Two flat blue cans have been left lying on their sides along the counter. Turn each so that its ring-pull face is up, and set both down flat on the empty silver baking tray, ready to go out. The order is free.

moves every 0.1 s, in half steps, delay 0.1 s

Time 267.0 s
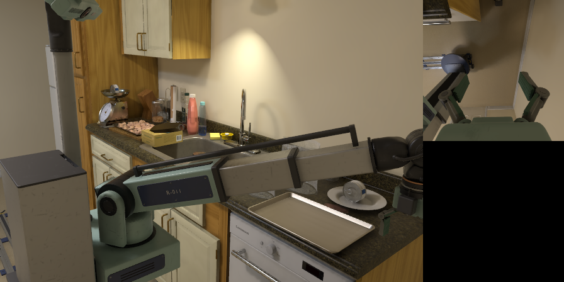C516 R609613434500600500561500421096e587563443

hold
R505504526502500498500
R510508564504500494500
R517514603506500492500
R522518627508502490500
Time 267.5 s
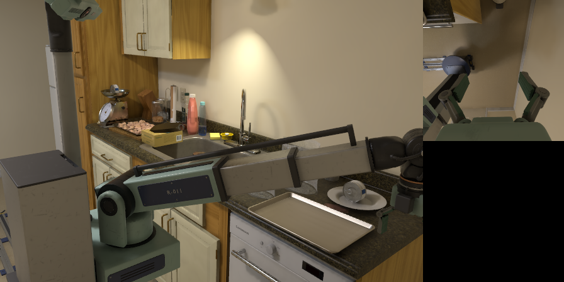C516 R611614442502600502561500421096e587564449

R525520637510502488500
R527520639510502488500
R527520641510502488500
R527520641510502488500
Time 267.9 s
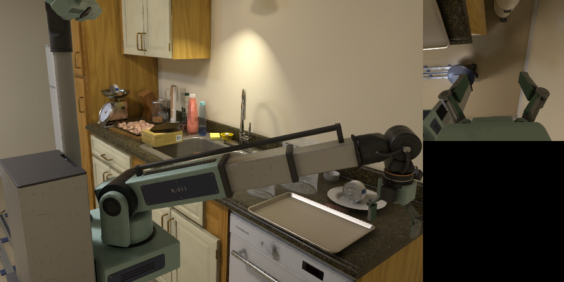C516 R615617465509599506560500420096e586568467

R525522641510500488500
R525522641510500488500
R525522641510500488500
R527522641512502488500
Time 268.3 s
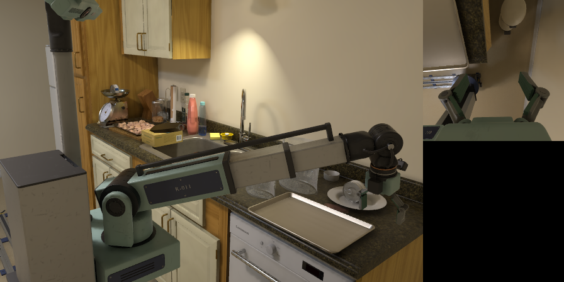C516 R619621489516598511560500420096e586572485

R527520641512502488500
R527520639510502488500
R527520639510500488500
R527522641510500488500
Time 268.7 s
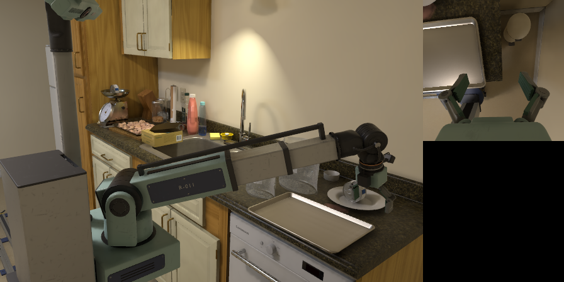C516 R623624513523596516559500419096e586576503

R527520641510500488500
R527518641510502486500
R525516641510502486500
R523516641510502488500
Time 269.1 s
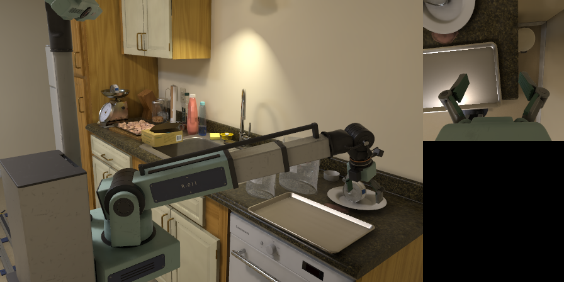C516 R627628537530593521558500419096e586580521

R523516641510502488500
R523514641510500488500
R523512641510500488500
R523514641510500488500
